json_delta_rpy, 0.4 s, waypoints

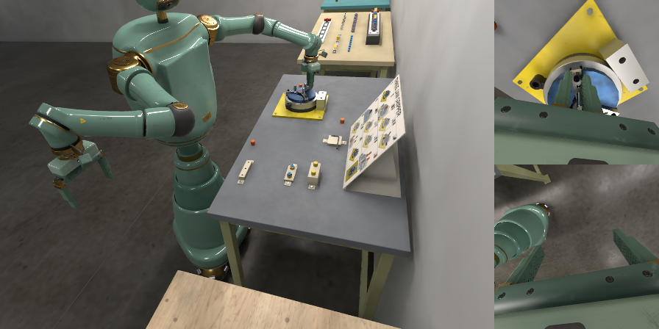R 162 -579 274, 0 0 -100, 0 -100 0, 110. L 432 531 102, -1 0 -100, 69 -73 0, 16. Base. Camera 855 -909 805, -40 67 -63, 89 44 -10

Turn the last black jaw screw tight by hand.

{"right": {"position": {"x": 0.0, "y": -0.1, "z": -0.1}}, "left": {"position": {"x": -0.4, "y": -0.2, "z": 0.7}, "rotation": {"roll": 0.3, "pitch": -0.4, "yaw": 54.8}}, "base": {"forward": 0.0, "left": 0.1, "turn_left": 0.0}}
